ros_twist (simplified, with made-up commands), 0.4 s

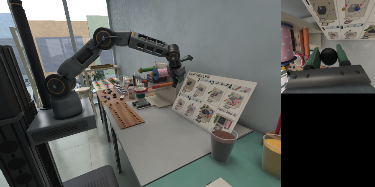R 690 -135 266, 46 33 -82, 14 -94 -30, 46. Base. Camera 151 -766 452, 39 87 -32, 90 -43 -7

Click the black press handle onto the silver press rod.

twist: {linear: {x: 0.038, y: 0.189, z: 0.148}, angular: {x: -0.22, y: -0.03, z: 0.33}}
gripper: {position: 0.037}
cmd_vel: {linear: {x: 0.000, y: 0.000}, angular: {z: 0.000}}
